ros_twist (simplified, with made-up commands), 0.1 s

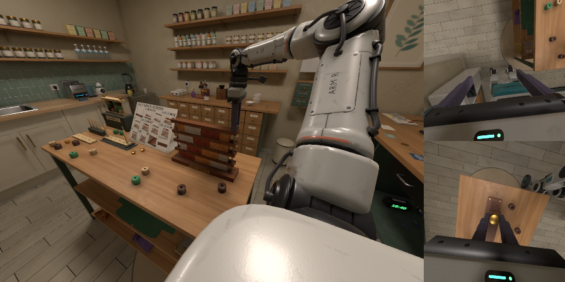R 282 -640 285, 0 0 -100, -7 100 0, 29. L 363 84 492, 0 0 -100, 0 -100 0, 128. Base. Head -63 29. Camera 111 -81 527, 40 -78 -48, -89 -45 0

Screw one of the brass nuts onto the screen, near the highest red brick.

right_twist: {linear: {x: 0.000, y: 0.000, z: 0.000}, angular: {x: 0.00, y: -0.03, z: -0.22}}
right_gripper: {position: 0.000}
left_twist: {linear: {x: 0.000, y: 0.000, z: 0.000}, angular: {x: 0.00, y: 0.00, z: 0.00}}
left_gripper: {position: 0.128}
cmd_vel: {linear: {x: 0.000, y: 0.000}, angular: {z: 0.00}}
head: {pan: 0.00, tilt: 0.00}
